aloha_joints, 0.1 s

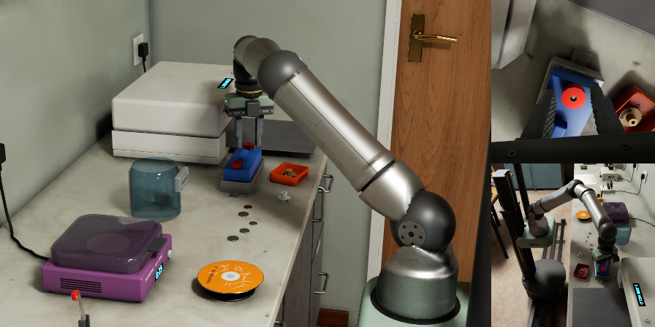R joints 20 52 -56 69 42 79 172, 458 -470 77, 0 0 -100, -90 -44 0, 36. Torso joints 370. Camera 77 1369 752, 19 -91 -36, -98 -21 1
[0.347, 0.907, -0.985, 1.200, 0.734, 1.386, 2.994, 0.33, 0.370]

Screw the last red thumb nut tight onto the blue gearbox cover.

[0.345, 0.877, -0.997, 1.186, 0.716, 1.422, 3.002, 0.33, 0.370]
